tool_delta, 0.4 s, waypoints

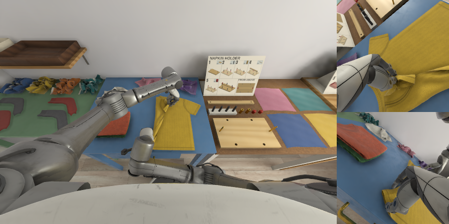R -125 637 248, 0 100 0, -11 0 99, 29, tips 13 18 134, 16 80 135, 7 47 80, -11 44 71. L -2 625 526, -50 87 0, -87 -50 -1, 0, tips 20 -55 130, 27 -64 137, 6 -57 135, -12 -53 131. Base. Head 0 54. Camera 1450, 0 81 58, 100 0 0

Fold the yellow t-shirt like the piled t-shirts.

R500500501500500502488t501506499i501495499m500500498r500500499 L500500500t503474484i494528487m500511495r500500500 B500500500
